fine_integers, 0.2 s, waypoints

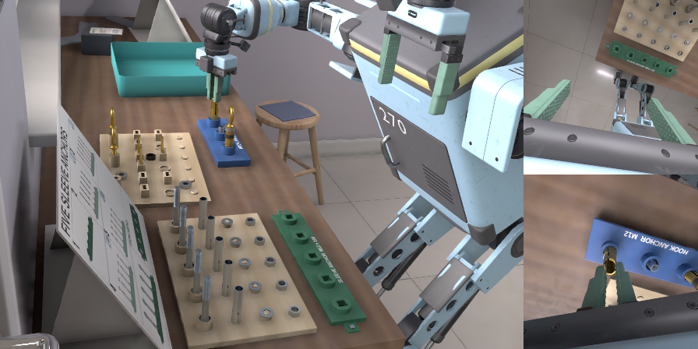R 356 -508 108, 0 0 -100, -38 92 0, 14. L 368 278 419, 0 0 -100, 0 -100 0, 110. Base. Camera 907 907 689, -40 -79 -47, -91 41 9
35616,-50759,10756,-6076,30770,36,1431,36771,27815,41868,-31414,-24,-7,11000,0,0,0

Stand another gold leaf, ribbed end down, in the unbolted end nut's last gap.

35628,-50752,10477,-6072,30762,35,30,36757,27813,41873,-31411,-30,-7,11000,-11,-1,0
